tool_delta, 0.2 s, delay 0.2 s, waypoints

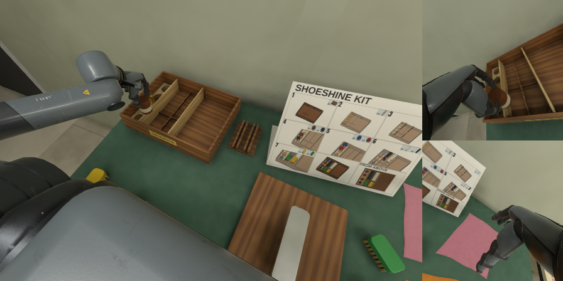R 653 414 42, 0 100 0, 48 0 88, 96, tips 17 -13 122, 29 106 123, 6 107 125, -18 107 121. L -241 492 504, -1 100 1, -12 0 -99, 19, tips 16 -23 124, 26 -73 125, 6 -45 63, -13 -42 57. Base. Head 29 56. Camera 662, 0 83 56, 100 0 0

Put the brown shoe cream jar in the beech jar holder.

R500500500t500500500 L475447510500500486485t504481496i499519495m500500500r500500500 B500500500
